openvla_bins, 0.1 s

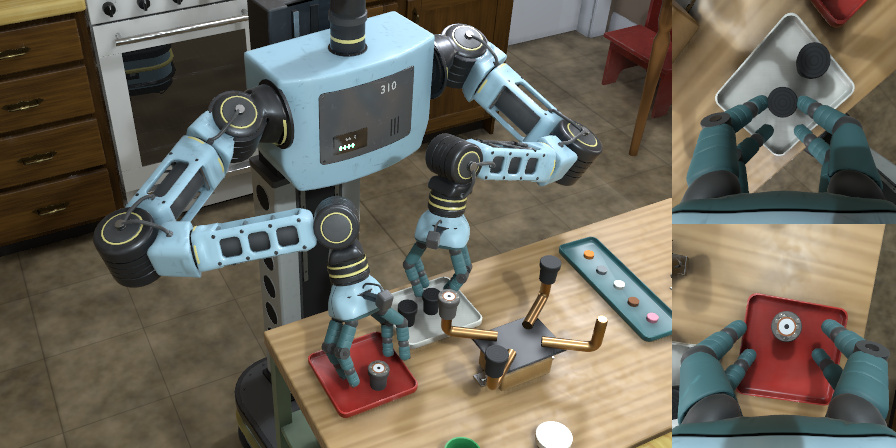R 54 206 1236, 24 94 23, -82 32 -47, 77, tips 19 -47 131, 19 47 131, -19 41 131, -19 -41 131. L 162 103 1360, -9 93 36, -94 -21 28, 27, tips 19 20 132, 19 -23 132, -19 -20 132, -19 20 132. Base. Camera 957, -1 -79 -62

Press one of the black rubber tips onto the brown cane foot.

129 122 124 128 128 128 182 128 128 128 128 128 128 128 128 128 128 128 128 128 128 128 128 128 128 30 128 127 128 128 129 127 128 130 127 128 126 127 128 128 128
